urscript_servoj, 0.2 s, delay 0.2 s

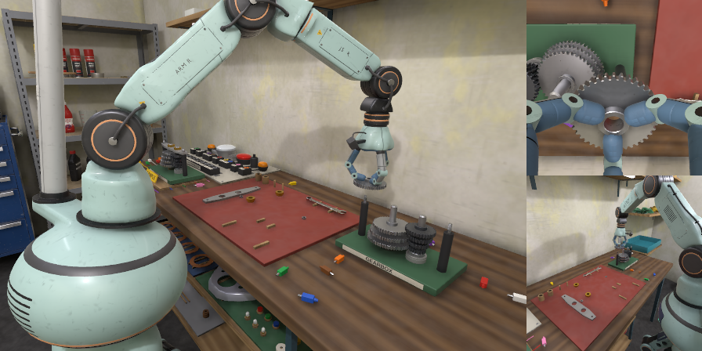R joints 40 35 80 6 59 -89, 431 -374 981, 0 0 -100, 70 71 0, 21, tips 0 -18 131, 14 10 131, -18 9 132. Torso joints 276. Base. Camera -362 -630 1246, 76 58 -30, 61 -79 1
servoj([0.7065, 0.6099, 1.3998, 0.1028, 1.0283, -1.5481])
rq_move(218)
set_thumb([0.000, -0.018, 0.131])
set_index([0.014, 0.010, 0.131])
set_middle([-0.018, 0.009, 0.132])
set_torso([0.276])
set_base([0.000, 0.000, 0.0000])

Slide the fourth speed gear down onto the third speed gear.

servoj([0.7961, 0.7134, 1.2281, 0.1051, 1.1004, -1.6317])
rq_move(244)
set_thumb([0.000, 0.005, 0.111])
set_index([-0.013, -0.011, 0.098])
set_middle([0.015, -0.005, 0.097])
set_base([0.000, 0.000, 0.0001])
